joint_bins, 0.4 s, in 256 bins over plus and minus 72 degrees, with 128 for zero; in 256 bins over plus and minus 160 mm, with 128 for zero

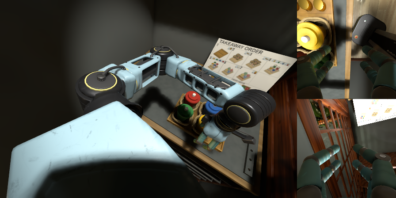R joints 5 12 -8 135 10 -55 -72, 553 -169 1179, 96 23 -15, -19 96 21, 25, tips 18 -21 131, 19 21 131, -19 20 131, -19 -21 131. L joints 74 29 -77 123 81 -102 117, 337 45 1050, 0 0 -100, -91 -43 0, 60, tips 18 38 131, 19 -38 131, -19 -38 131, -19 38 131. Torso joints 787. Base. Head 59 56. Camera 90 61 1475, 29 48 -83, 86 -52 0

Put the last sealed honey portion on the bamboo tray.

128 128 128 128 128 128 128 57 128 128 128 128 128 128 128 128 128 128 128 128 133 149 129 141 136 131 121 137 128 128 128 128 128 128 128 128 128 128 128 128 129 128 128 128 128 128
